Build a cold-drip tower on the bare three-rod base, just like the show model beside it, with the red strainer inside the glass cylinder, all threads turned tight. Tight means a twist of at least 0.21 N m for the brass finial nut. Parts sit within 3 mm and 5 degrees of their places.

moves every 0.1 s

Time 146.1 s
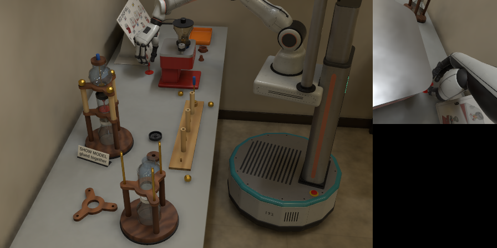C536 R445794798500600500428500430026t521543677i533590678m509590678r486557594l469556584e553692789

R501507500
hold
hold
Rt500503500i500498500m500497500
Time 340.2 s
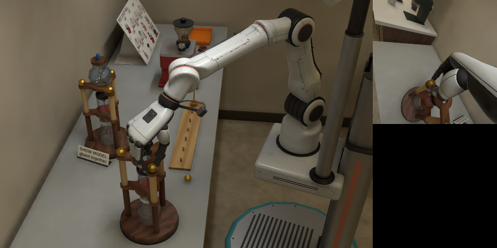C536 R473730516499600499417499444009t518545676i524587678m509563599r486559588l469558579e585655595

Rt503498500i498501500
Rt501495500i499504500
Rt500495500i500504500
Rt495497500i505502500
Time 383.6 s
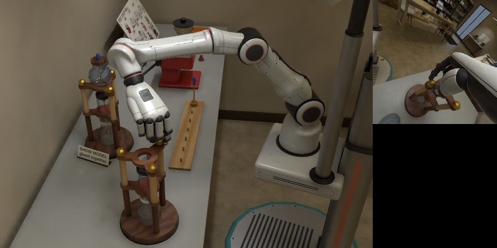C536 R477730547505600498556495417002t510551677i535585680m510563599r486559588l470557579e551672597

Rt512507498i492491496
Rt512508497i493490496
Rt511510497i494489496
Rt509511497
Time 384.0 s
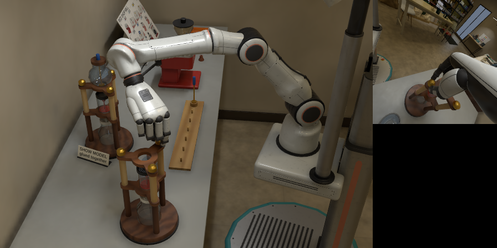C536 R477730547505600498556495417008t519546677i525588679m510563599r486559588l470557579e551672597

Rt503499500i497500500
Rt502496500i499504500
Rt501495500i500504500
Rt496497499i504503499
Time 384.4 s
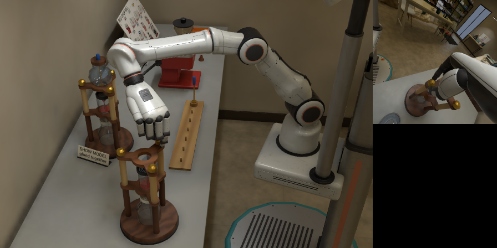C536 R477730547505600498556495417014t522543677i522591679m510563599r486559588l470557579e551672597

Rt489501500i511499500
Rt483506500i515495500
Rt485509500i514492500
Rt493509499i506492499
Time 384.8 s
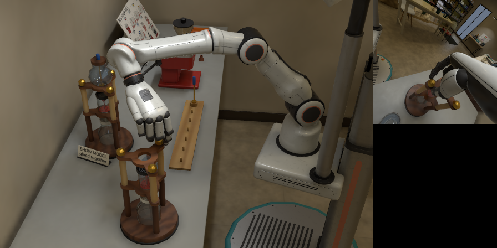C536 R477730547505600498556496417008t505547677i539587679m510563599r486559588l470557579e551672597

Rt503510499i499490498
Rt508511499i494488498
Rt510507500i494490498
Rt509505500
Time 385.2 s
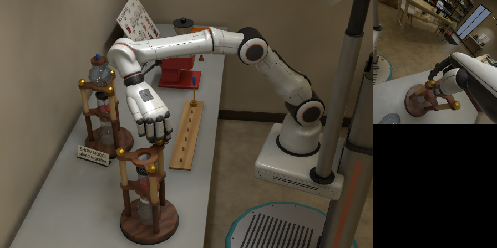C536 R477730547505600498556495417000t506554677i538582679m510563599r486559588l470557579e551672597

Rt509505499i494492497
Rt510505498i494492496
Rt511505498i493492496
Rt512506498i493491496
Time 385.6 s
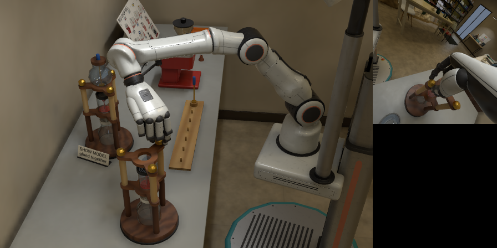C536 R477730547505600498556495417003t511550677i533586679m510563599r486559588l470557579e551672597

Rt512507498i493491497
Rt512509497i494490496
Rt511510497i495489497
Rt505499500i496500500
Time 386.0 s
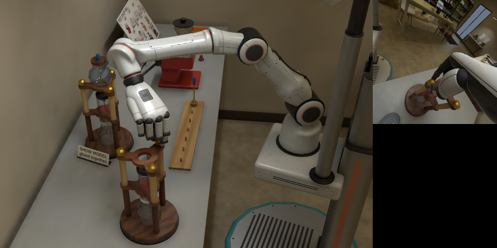C536 R476730547504600498556496417008t520546677i524588679m510563599r486559588l470557579e551672597

Rt503497500i499502500
Rt501495500i500504500
Rt499497499i502503499
Rt492499500i508501500
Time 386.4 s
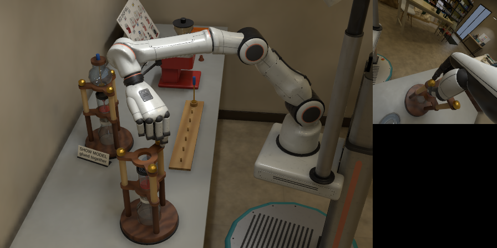C536 R477730547505600498556496417015t522542677i523591679m510563599r486559588l470557579e551672597

Rt485504500i514496500
Rt484508500i515493500
Rt490509500i509492500
Rt499509500i501491499
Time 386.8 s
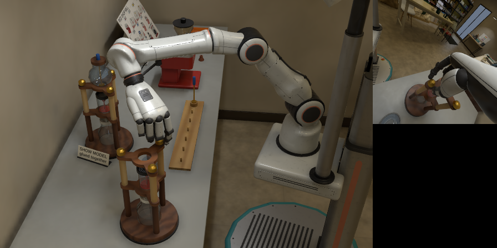C536 R477730547505600498556496417007t505547677i539587679m510563599r486559588l470557579e551672597

Rt506511499i495489498
Rt509511499i494488497
Rt509506499i495491497
Rt509505499i495491497
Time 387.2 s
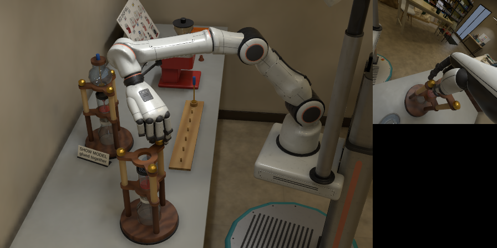C536 R477730547505600498556495417000t506554677i538583679m510563599r486559588l470557579e551672597

Rt510504499i494492497
Rt511505498i493491496
Rt512506498i493491496
Rt512507497i493491496
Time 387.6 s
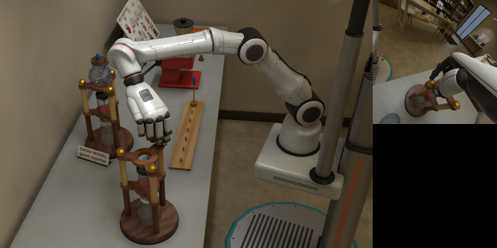C536 R477730547505600498556495417004t512550677i531586679m510563599r486559588l470557579e551672597

Rt512508497i494490496
Rt511509497i495489496
Rt510510497i497489497
Rt504498500i497501500
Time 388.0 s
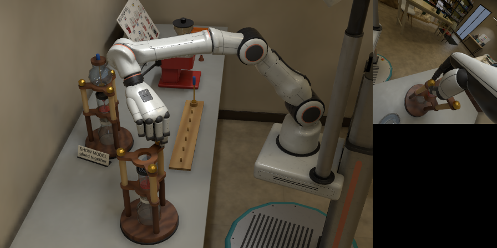C536 R477730547505600498556495417008t520546677i523588679m510563599r486559588l470557579e551672597

Rt502495500i499504500
Ri501504500
Rt495498500i506502500
Rt487502500i512498500
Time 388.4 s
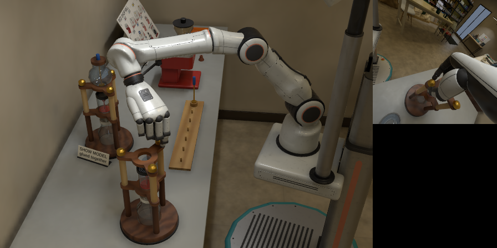C536 R477730547505600498556495417015t521542677i524592679m510563599r486559588l470557579e551672597

R501500500t483507500i515494500
Rt486508500i512492500
Rt496509500i505492499
Rt505510499i498490498
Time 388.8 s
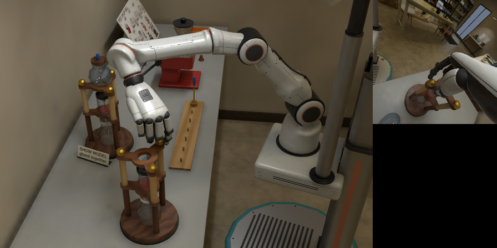C536 R477730547505600498556495417003t503550677i541585679m510563599r486559588l470557579e551672597

Rt509511499i494488497
Rt509506500
Ri494491497
Rt509505499i494491497
